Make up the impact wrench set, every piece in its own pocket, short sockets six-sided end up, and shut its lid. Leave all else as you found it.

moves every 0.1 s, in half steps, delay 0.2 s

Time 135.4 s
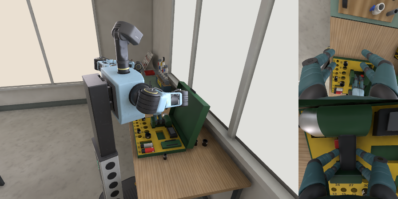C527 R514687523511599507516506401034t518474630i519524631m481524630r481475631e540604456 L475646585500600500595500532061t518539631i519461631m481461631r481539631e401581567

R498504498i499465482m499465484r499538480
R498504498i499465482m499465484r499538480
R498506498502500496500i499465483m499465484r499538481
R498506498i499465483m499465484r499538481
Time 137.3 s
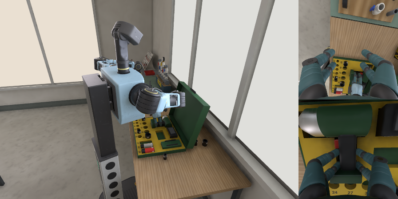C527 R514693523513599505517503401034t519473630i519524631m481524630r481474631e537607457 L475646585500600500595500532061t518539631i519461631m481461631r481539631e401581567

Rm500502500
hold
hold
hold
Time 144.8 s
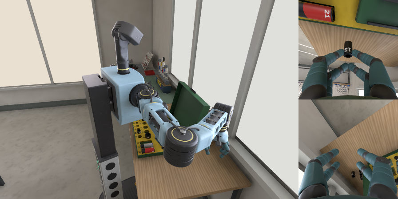C527 R576645396503600501407502537043t519470631i519529631m481529631r481470631e519586342 L519673445509589455592511538015t518515630i519484630m481494627r481506627e487623542

L449496591525414545500
L447500591525412543500
L447500593526410539500
L447502593528410535500
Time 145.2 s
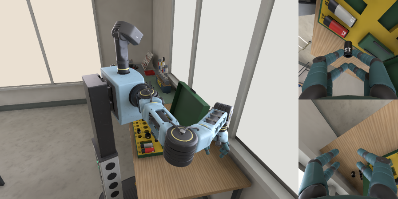C527 R576645396503600501407502537043t519470631i519529631m481529631r481470631e519586342 L511672459504595468563523575015t518515630i519484630m481494627r481506627e481624548

L447502593531408532500
L447502593531408528500
L447502593532408524500
L447502593534408520500
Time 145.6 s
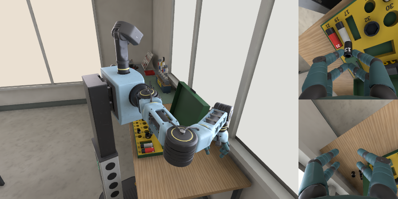C527 R576645396503600501407502537043t519470631i519529631m481529631r481470631e519586342 L504672473499598483517517597015t518515630i519484630m481494627r481506627e475625553

L449502593534406518500
L447502593537406514500e458496529
L447502593537406510500e468480535
L447502593538406506500e475466539
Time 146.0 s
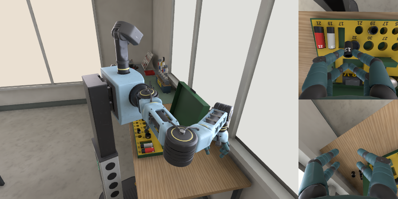C527 R576645396503600501407502537043t519470631i519529631m481529631r481470631e519586342 L496672487494600498469500595015t518515630i519484630m481494627r481506627e468625558

L447502593538406502500e483452544
L449502593540408501500e489444545
L447502593541408497500e487442543
L447502593543408493500e484446538
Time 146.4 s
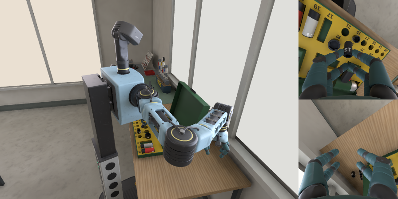C527 R576645396503600501407502537043t519470631i519529631m481529631r481470631e519586342 L489673501489599513428483568015t518515630i519484630m481494627r481506627e464619564

L447502593544408489500e478448536
L447502593544410485500e472454533
L447502593544412481500e463464528
L447504593547414479500e461466528
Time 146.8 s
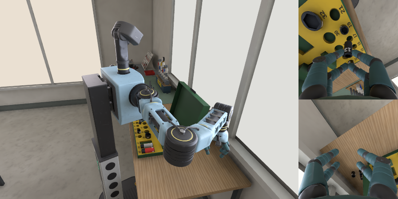C527 R576645396503600501407502537043t519470631i519529631m481529631r481470631e519586342 L481673516484595528405478523015t518515630i519484630m481494627r481506627e461611570

L450508589545418477500e455476521
L452514583543424477500e454484517
L462524566537440480500
L470534547526458485500
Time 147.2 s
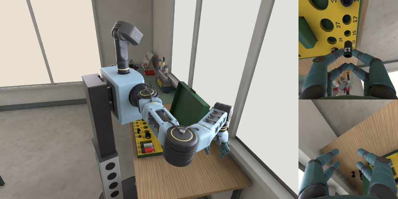C527 R576645396503600501407502537043t519470631i519529631m481529631r481470631e519586342 L474674530480589541404489476015t518515630i519484630m481494627r481506627e454607574

L483548526515476490500
L490556513
L495546506
hold
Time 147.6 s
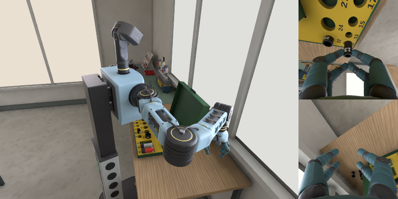C527 R576645396503600501407502537043t519470631i519529631m481529631r481470631e519586342 L470680536477585547409499458015t518515630i519484630m481494627r481506627e450609574

hold
L498502500500500500500
L498500500
hold
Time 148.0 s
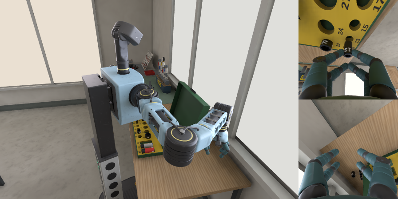C527 R576645396503600501407502537043t519470631i519529631m481529631r481470631e519586342 L470684536477585548410500457015t518515630i519484630m481494627r481506627e451610573

L498500500
L496504498
L497508494502500498500
L497510492504500498500
L497512490
L497512492504500500500
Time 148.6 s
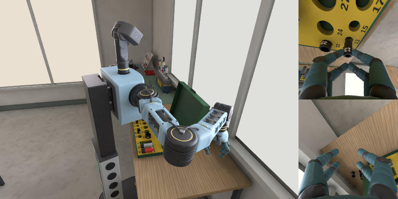C527 R576645396503600501407502537043t519470631i519529631m481529631r481470631e519586342 L470685535477585548410500457015t518515630i519484630m481494627r481506627e451611573

L496514496
L498514498
L498514500
L498512500
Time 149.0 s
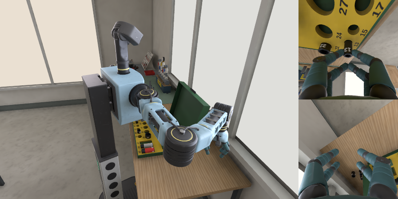C527 R576645396503600501407502537043t519470631i519529631m481529631r481470631e519586342 L470687534477584550410501457015t518515630i519484630m481494627r481506627e453613572

L498512500
L498512500
L498512500
L498514500
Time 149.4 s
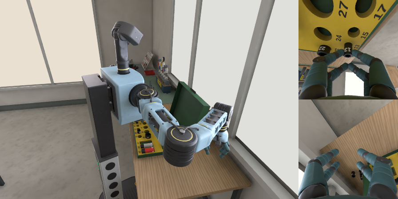C527 R576645396503600501407502537043t519470631i519529631m481529631r481470631e519586342 L470689534477584550410501457015t518515630i519484630m481494627r481506627e453614571

L498512500
L498510500t500490497i500517493
hold
hold
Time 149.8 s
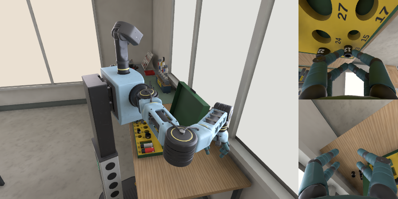C527 R576645396503600501407502537043t519470631i519529631m481529631r481470631e519586342 L470691534477584550410501457015t518515630i519484630m481494627r481506627e454615571

hold
Lt500494498i500511497m500504499r500496499
Lt500499500i500502500m500501500r500499500
Lt500502500i500498500m500498500r500502500
Lt500504500i500496500m500496500r500504500
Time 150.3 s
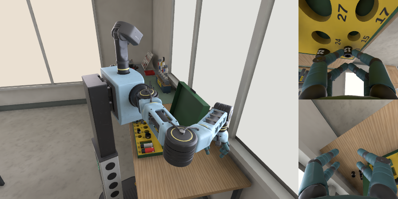C527 R576645396503600501407502537043t519470631i519529631m481529631r481470631e519586342 L470691534477584550410501457016t518515630i519483631m481493627r481507627e454615571

hold
hold
L498500502t500502500m500493502r500506502
Lm500492503r500508503
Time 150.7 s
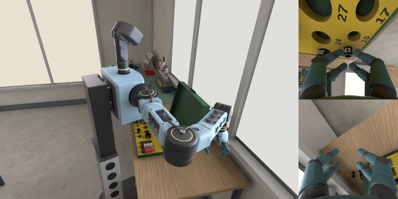C527 R576645396503600501407502537043t519470631i519529631m481529631r481470631e519586342 L470691534477584550410501457023t518519630i519480631m481490628r481510627e454615571

Lm500492503r500508503
Lm500494502r500506502
Lm500496501r500504501
Lt501501501r500503501
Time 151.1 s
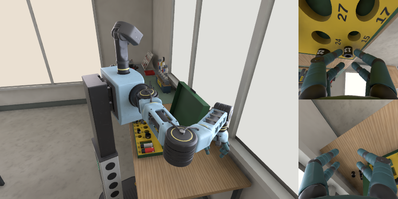C527 R576645396503600501407502537043t519470631i519529631m481529631r481470631e519586342 L470691534477584550410501457025t518520630i519479631m481482630r481518630e453615571

hold
Lm500499500
hold
L498490500
L498464500e501482508
L500438502498502502500
L505422507493510507500
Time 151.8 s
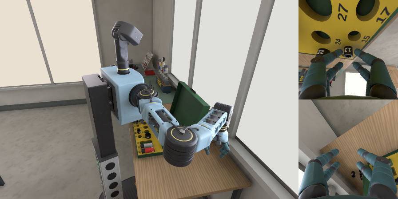C527 R576645396503600501407502537043t519470631i519529631m481529631r481470631e519586342 L470691534477584550410501457026t519521631i519479631m481479631r481521631e453614571

L510420515486524517500
L521430525475542529500
L528440533465558540500
L534448538457570543500
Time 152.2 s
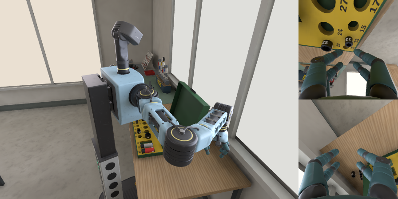C527 R576645396503600501407502537043t519470631i519529631m481529631r481470631e519586342 L471680535477585547407495463026t519521631i519479631m481479631r481521631e451607574

L538452541455578541500
L540452541454584537500
L540452541454588531500
L538452541455592525500
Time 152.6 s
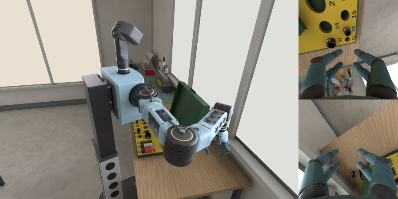C527 R576645396503600501407502537043t519470631i519529631m481529631r481470631e519586342 L477672541473589538405470502026t519521631i519479631m481479631r481521631e447598578

L538452539455594521500e457452509
L536450538458596515500
L534448538460596512500
L530446536461596508500
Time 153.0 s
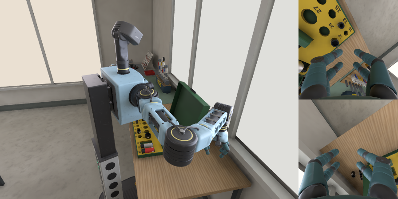C527 R576645396503600501407502537043t519470631i519529631m481529631r481470631e519586342 L483665547476593528422464552026t519521631i519479631m481479631r481521631e440590579

L524444533462598502500
L519442530462598496500
L513440528463598490500
L507440525467594486500
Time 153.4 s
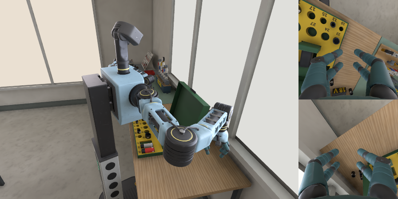C527 R576645396503600501407502537043t519470631i519529631m481529631r481470631e519586342 L488656552484597517460478589026t519521631i519479631m481479631r481521631e430586579

L504446521472584483500
L500460516480564486500
L501474510487544488500
L499486506493524493500
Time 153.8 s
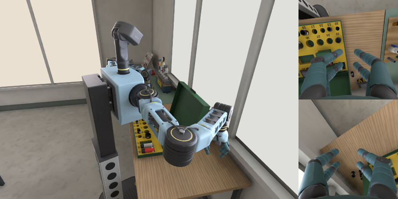C527 R576645396503600501407502537043t519470631i519529631m481529631r481470631e519586342 L490648555496600504506496600026t519521631i519479631m481479631r481521631e418584576

hold
hold
hold
hold
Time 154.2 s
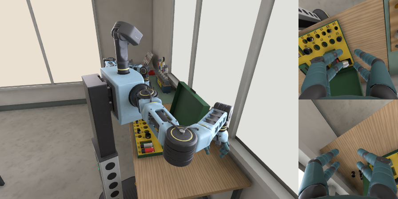C527 R576645396503600500407502537043t519470631i519529631m481529631r481470631e519586343 L490645556501600500520500598026t519521631i519479631m481479631r481521631e416584575

hold
hold
L498500498
hold
hold
L498500498
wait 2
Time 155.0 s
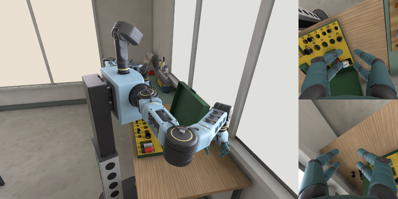C527 R576645396503600501407502537043t519470631i519529631m481529631r481470631e519586342 L490646556501600500520500598026t519521631i519479631m481479631r481521631e416584575

R498496500 L498496500
R498486500e500486500 L498486500e502484500
R498468500e500468500 L498468500e502466500
R498448500e500450500 L498448500e502448500
R498434500e500440500 L498434500e502438500
R498426500e500436500 L498426500e502436500
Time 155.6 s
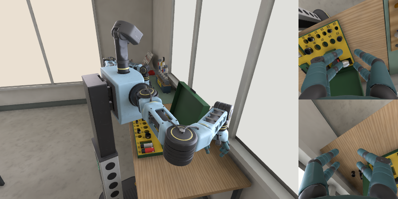C527 R576642396503600500407502537043t519470631i519529631m481529631r481470631e519583343 L490643556501600500520500598026t519521631i519479631m481479631r481521631e416580575

R498428500e500436500 L498428500e502436500
R498434500e500436500 L498434500e502438500
R498444498e500438500 L498444500e502440500
R498460498e500450500 L498462498e502450500
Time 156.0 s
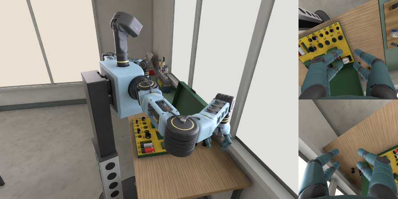C527 R576631396503600501407502537043t519470631i519529631m481529631r481470631e519573342 L490632556501600500520500598026t519521631i519479631m481479631r481521631e416571575

hold
hold
R498496500
hold
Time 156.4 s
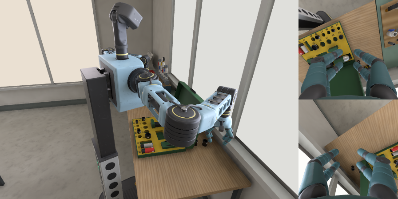C527 R576626396503600500407502537043t519470631i519529631m481529631r481470631e519567343 L490626556501600500520500598026t519521631i519479631m481479631r481521631e416564576

hold
B500501499
B499504492
B498509480
R496498502 B497515465
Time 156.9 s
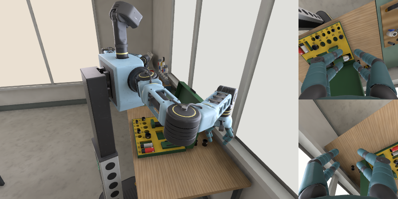C527 R575625396503600501407502537043t519470631i519529631m481529631r481470631e518567342 L490626556501600500520500598026t519521631i519479631m481479631r481521631e417564576

B497522452
B496527441
L495500506 B495531432
B495534425
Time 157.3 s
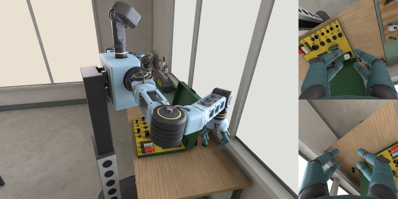C527 R565626388503600500412502547043t519470631i519529631m481529631r481470631e499567342 L497626556501600500530500595026t519521631i519479631m481479631r481521631e428564586

B495536421
B495536420
B495535422
B495534426
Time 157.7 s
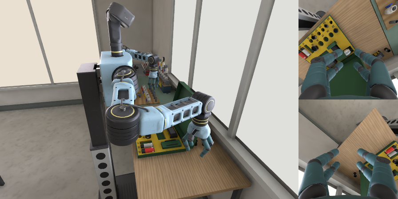C527 R541625378503600500424502564043t519470631i519529631m481529631r481470631e466567346 L510626557501600500550500587026t519521631i519479631m481479631r481521631e450564600

B495530433
B496526443
B497520455
B497515468
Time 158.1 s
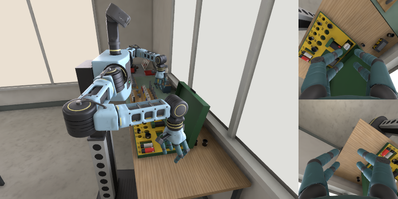C527 R517625373503600499438503579043t519470631i519529631m481529631r481470631e439567356 L523626554501600500566500575026t519521631i519479631m481479631r481521631e471564608

B498508482
hold
hold
hold
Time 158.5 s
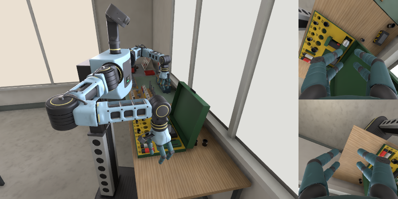C527 R507625373503600499445503583043t519470631i519529631m481529631r481470631e430567360 L528626552501600500572500569026t519521631i519479631m481479631r481521631e478564610

hold
hold
hold
L501498506500498498500t500511500i500488500m500488500r500512500
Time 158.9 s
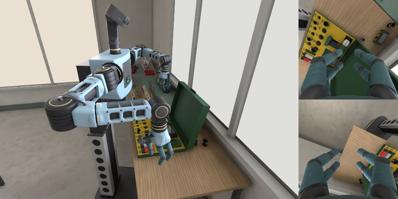C527 R507625372503600499445502583043t519470631i519529631m481529631r481470631e430567360 L528626552501600500572500569026t519521631i519479631m481479631r481521631e478564610

L506502515500494496500t500519500i500480500m500480500r500520500
L520518538501486492500
L533538564502474486500
L548560594500464480500
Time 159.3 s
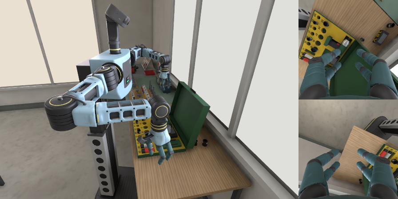C527 R507625372503600499445502583043t519470631i519529631m481529631r481470631e430567360 L529626553502600500571499570051t519534632i519467631m481467631r481533632e477564610

L558576613501456476500
L562584624499452472500
L566588628499450470500
L566588630498450468500
